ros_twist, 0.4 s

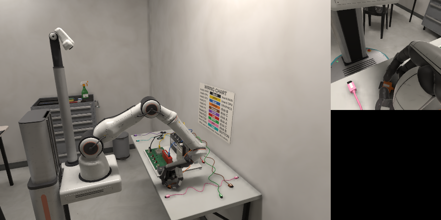R 466 -67 6, -35 -33 -87, -65 76 -2, 6, tips 25 46 156, 27 83 158, 9 64 89, -14 61 80, -31 59 73. Base. Camera 89 -1040 814, 33 90 -29, 94 -35 -1

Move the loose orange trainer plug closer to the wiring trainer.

twist: {linear: {x: 0.000, y: 0.000, z: -0.007}, angular: {x: 0.00, y: 0.00, z: 0.00}}
gripper: {position: 0.000}
thumb: {thumb_x: -0.002, thumb_y: -0.011, thumb_z: 0.005}
index: {index_x: -0.002, index_y: 0.009, index_z: 0.005}
middle: {middle_x: 0.000, middle_y: 0.000, middle_z: 0.000}
ring: {ring_x: 0.000, ring_y: 0.000, ring_z: 0.000}
little: {little_x: 0.000, little_y: 0.000, little_z: 0.000}
cmd_vel: {linear: {x: 0.000, y: 0.000}, angular: {z: 0.000}}
